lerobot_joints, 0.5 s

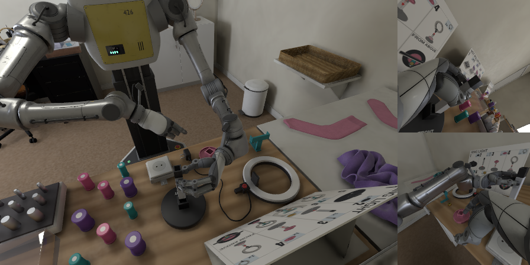R joints 60 41 -74 111 -131 33 -100, 463 98 917, -30 60 -74, 89 45 0, 39, tips 12 13 134, 16 88 136, 7 47 80, -11 44 71. L joints 29 17 -11 80 100 -48 20, 707 38 942, -17 -98 1, -98 17 0, 16, tips 16 -35 133, 24 -67 135, 6 -67 134, -11 -66 131. Torso joints 748. Base. Camera 1039 -24 1405, -70 26 -66, 37 93 -3
{"right_j1.pos": 60.3, "right_j2.pos": 41.4, "right_j3.pos": -73.9, "right_j4.pos": 111.3, "right_j5.pos": -130.5, "right_j6.pos": 33.3, "right_j7.pos": -100.3, "right_grip.pos": 37, "right_thumb_x.pos": 12.4, "right_thumb_y.pos": 12.7, "right_thumb_z.pos": 134.1, "right_index_x.pos": 16.5, "right_index_y.pos": 88.4, "right_index_z.pos": 135.6, "right_middle_x.pos": 6.6, "right_middle_y.pos": 47.0, "right_middle_z.pos": 80.1, "right_ring_x.pos": -10.9, "right_ring_y.pos": 43.5, "right_ring_z.pos": 71.3, "left_j1.pos": 29.3, "left_j2.pos": 17.3, "left_j3.pos": -10.8, "left_j4.pos": 80.2, "left_j5.pos": 99.9, "left_j6.pos": -48.4, "left_j7.pos": 19.9, "left_grip.pos": 15, "left_thumb_x.pos": 16.1, "left_thumb_y.pos": -35.4, "left_thumb_z.pos": 133.3, "left_index_x.pos": 24.5, "left_index_y.pos": -67.5, "left_index_z.pos": 135.1, "left_middle_x.pos": 6.3, "left_middle_y.pos": -67.1, "left_middle_z.pos": 134.4, "left_ring_x.pos": -11.0, "left_ring_y.pos": -66.2, "left_ring_z.pos": 131.2, "t1.pos": 748.2, "forward.pos": 0.0, "left.pos": 0.0, "turn_left.pos": 0.0}

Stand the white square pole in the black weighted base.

{"right_j1.pos": 60.3, "right_j2.pos": 41.4, "right_j3.pos": -73.9, "right_j4.pos": 111.2, "right_j5.pos": -130.5, "right_j6.pos": 33.3, "right_j7.pos": -100.3, "right_grip.pos": 38, "right_thumb_x.pos": 12.5, "right_thumb_y.pos": 12.0, "right_thumb_z.pos": 133.6, "right_index_x.pos": 16.4, "right_index_y.pos": 89.1, "right_index_z.pos": 135.8, "right_middle_x.pos": 6.6, "right_middle_y.pos": 46.7, "right_middle_z.pos": 80.4, "right_ring_x.pos": -10.9, "right_ring_y.pos": 43.6, "right_ring_z.pos": 72.0, "left_j1.pos": 29.2, "left_j2.pos": 17.3, "left_j3.pos": -10.9, "left_j4.pos": 80.2, "left_j5.pos": 99.6, "left_j6.pos": -48.1, "left_j7.pos": 20.0, "left_grip.pos": 1, "left_thumb_x.pos": 15.1, "left_thumb_y.pos": -70.7, "left_thumb_z.pos": 116.3, "left_index_x.pos": 22.5, "left_index_y.pos": -46.4, "left_index_z.pos": 127.1, "left_middle_x.pos": 5.9, "left_middle_y.pos": -56.2, "left_middle_z.pos": 129.5, "left_ring_x.pos": -11.7, "left_ring_y.pos": -59.9, "left_ring_z.pos": 128.9, "t1.pos": 748.3, "forward.pos": -0.1, "left.pos": 0.0, "turn_left.pos": 0.0}
